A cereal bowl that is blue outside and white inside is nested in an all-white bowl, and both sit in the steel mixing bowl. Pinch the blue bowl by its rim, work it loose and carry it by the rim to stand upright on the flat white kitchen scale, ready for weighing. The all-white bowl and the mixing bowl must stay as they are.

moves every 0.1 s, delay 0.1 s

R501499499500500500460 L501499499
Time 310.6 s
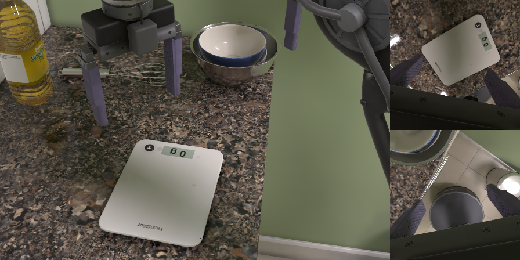C540 R556611449500600500582500557110e623533398 L478603384500600500582500557110e533528320

R499499502500502501460 L499499494
R497499507499506503460 L495499485
R495500512499509504460 L491499474
R492500516499512505460 L489499466
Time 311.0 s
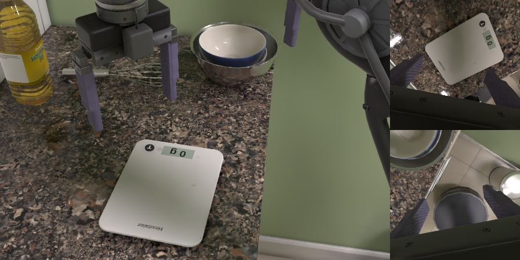C540 R555611451497600499585503552093e623534399 L476602380500600500582500557110e533528317

R490500517499513506460 L486499461
R490500518499514506460 L485499459
R490501518498514507460 L485499457
R490501518498513507460 L485499457
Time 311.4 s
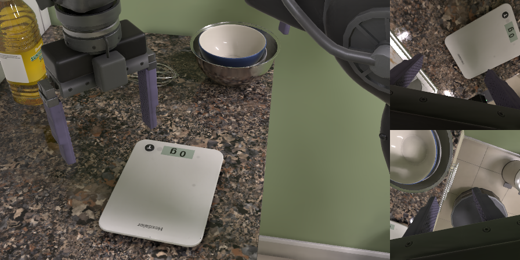C540 R550612459489599499594511534057e621537402 L469602362500600500582500557110e532526307

R491502518499513506461 L486499460
R490502517499514506500 L488500465
R490504517499514506500 L491499472
R490506517499514507500 L494499480
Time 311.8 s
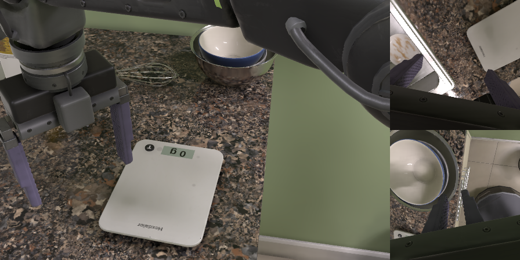C540 R545613467480598499597520513021e618541406 L463603346500600500582500557110e533526299

R490507514499513507500 L497499488
R492508511499511505500 L500499495
R494508507499508504500
R496508504500505503500 L501499500
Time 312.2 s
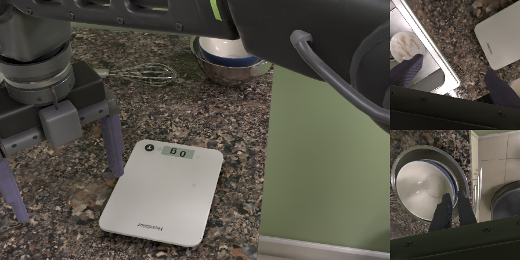C540 R541617473472596502596528495013e617544409 L462603342500600500582500557110e533526297

R499504501 L501499500
R501501499
R501499500
hold
hold
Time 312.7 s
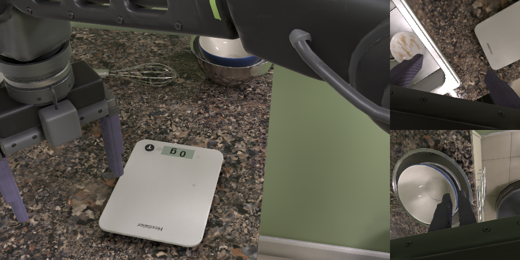C540 R540619473470595503595530492013e617544409 L461603342500600500582500557110e533526297

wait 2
R502498499 L502498499
hold
R502499499
L502499500
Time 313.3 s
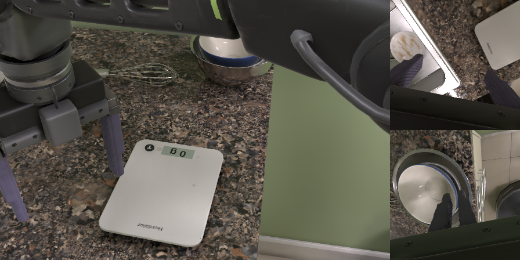C540 R540618473470595503595530492013e617544409 L462602342500600500582500557110e533526297

hold
R501500499
R499505497
R496511496
R495515497
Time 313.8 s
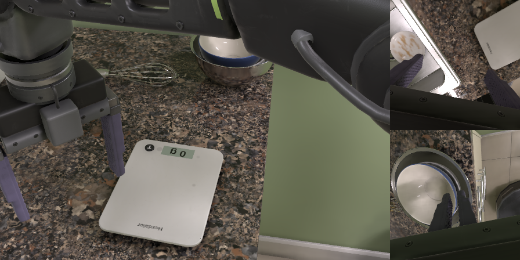C540 R539620473470595503595530492013e617544409 L462602342500600500582500557110e533526297

R495516498
R496516499
R496515499
R497512500
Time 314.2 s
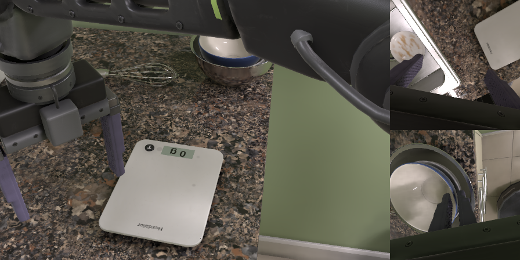C540 R537627472470595503595530492013e615546410 L462602342500600500582500557110e533526297

R498509500500501500487
R500505500
R501502499
hold
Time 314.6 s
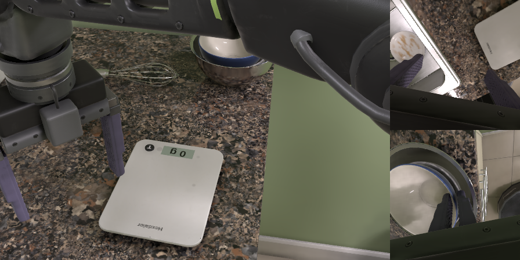C540 R536631472471596503595530491008e613547411 L462602342500600500582500557110e533526297

hold
R501500500500500500500
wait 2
R502498501500499499500
R502496501500498498500
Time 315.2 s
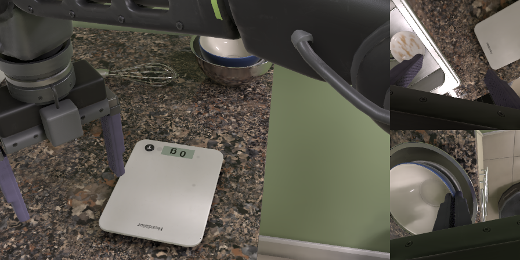C540 R536631472470595503595530492005e614547411 L462602342500600500582500557110e533526297

R502493501500497498500
R501492501500496499500
R500488502500496501500
R500486502500497502500
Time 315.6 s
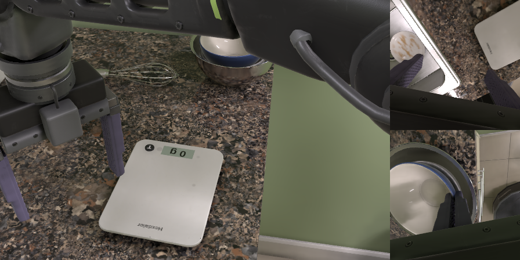C540 R536629473473596501596527496005e612549411 L462602342500600500582500557110e533526297

R501484501500498503500
R501485500500498503500
R501491500500499503500
hold
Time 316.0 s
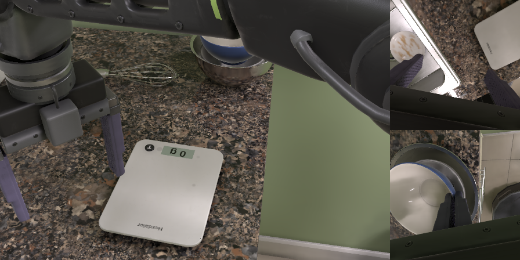C540 R536624474471596500596529500005e613549412 L462602342500600500582500557110e533526297

hold
hold
R500484498500499501500
R498471494500497501500
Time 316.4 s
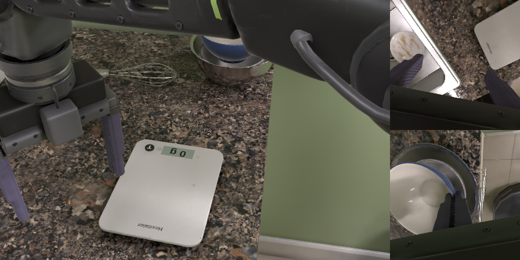C540 R536623474470595500595530500005e614548412 L462602342500600500582500557110e533526297

R493467481501495501500
R488473466501494501500
R484483457500494501500
R483493453499494501500
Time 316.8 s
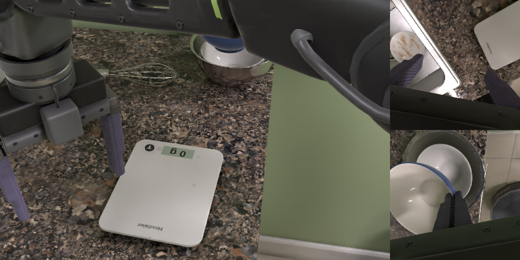C540 R533612466470595499595530507005e614544407 L462602342500600500582500557110e533526297

R483498452499494501500
R483499452500494501500
R482498452500493501500
R482498451499493501500
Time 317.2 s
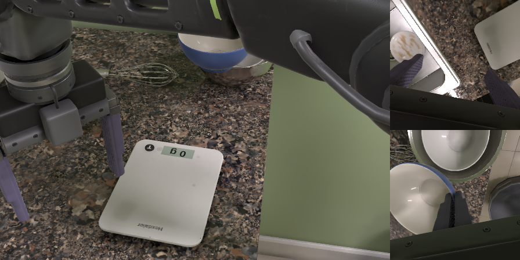C540 R524611445470595496594530515005e614538400 L462602342500600500582500557110e533526297

R483498452499494501500
R483498452500494501500
R482498452500494501500
R482500452499494501500
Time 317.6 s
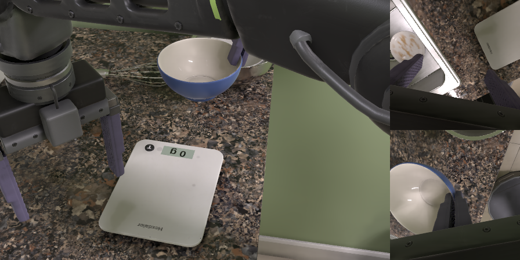C540 R516611424471595493592530524005e612535393 L462602342500600500582500557110e533526297

R482503452499494501500
R482506453499493501500
R483513454500493501500
R484518458500494501500
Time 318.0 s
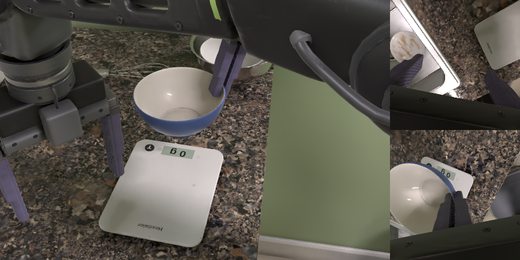C540 R507613402472596490590530533005e607535388 L462602342500600500582500557110e533526297

R488524467499495501500
R492527477499496502500
R497524488 L502499500
R500518495
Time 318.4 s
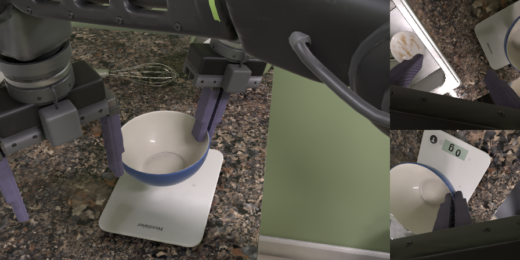C540 R501624388473595488587530540005e601538384 L462602342500600500582500557110e533526297

R501513499
R501511500
R502509500
R502506500
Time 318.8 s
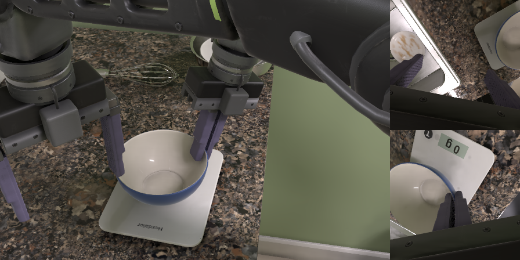C540 R500631386472595487586530540005e599540384 L462602342500600500582500557110e533526297

R501503500
R501502500
R502501500500500500500
hold
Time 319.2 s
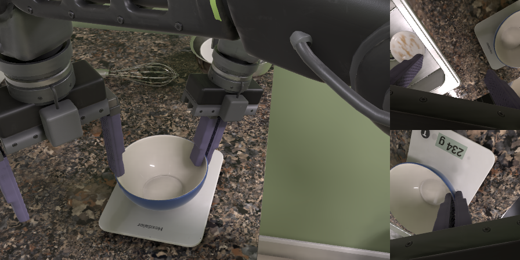C540 R500634386472595487586531540005e599540385 L462602342500600500582500557110e533526297

hold
R501498500500500501500
hold
hold
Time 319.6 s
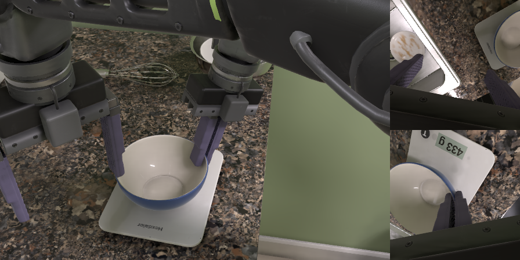C540 R500634386472595487586531540005e599540385 L462602342500600500582500557110e533526297

hold
R501499500500500500510
hold
hold
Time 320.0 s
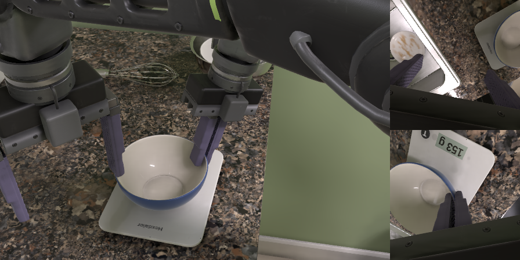C540 R500634386472595488586530540005e598540385 L462602342500600500582500557110e533526297

hold
hold
hold
R503496500500500500517
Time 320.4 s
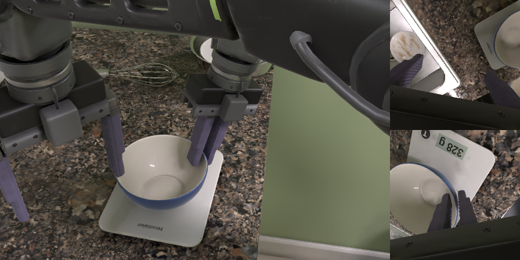C540 R500634387472595488586531540015e598540385 L462602342500600500582500557110e533526297

R506487501500500499500
R509476502500500499526
R511465504
R514458505500500500526
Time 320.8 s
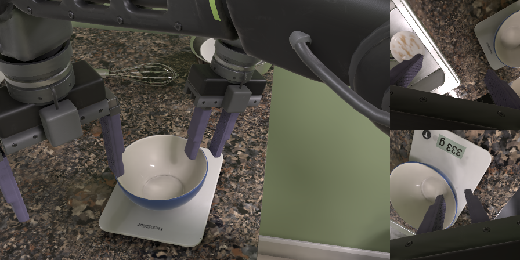C540 R502628387473595488587530540040e601538384 L462602342500600500582500557110e533526297

R514455506
R513458505500500500526
R511465504
R508475503
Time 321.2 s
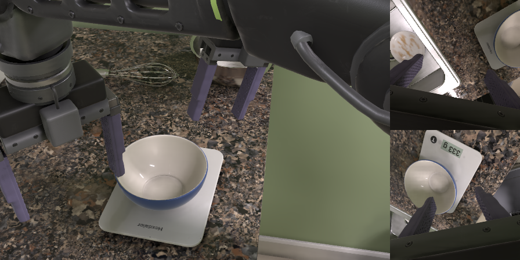C540 R507610390472595488586530540075e609533384 L462602342500600500582500557110e533526297

R505488501
hold
hold
hold
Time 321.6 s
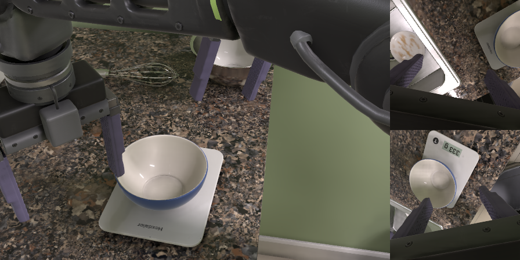C540 R509603390473595488587530540084e611532384 L462602342500600500582500557110e533526297

hold
hold
hold
hold
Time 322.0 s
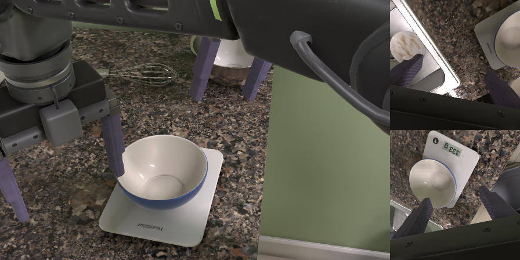C540 R509603390473595488587530540084e611532384 L462602342500600500582500557110e533526297

hold
hold
hold
hold
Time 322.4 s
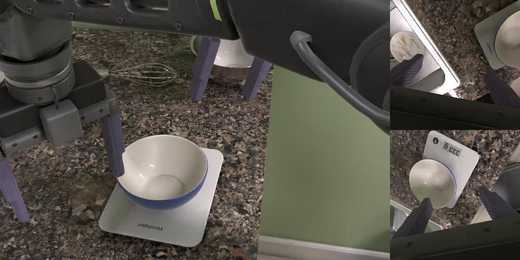C540 R509603390473595488587530540084e611532384 L462602342500600500582500557110e533526297

done
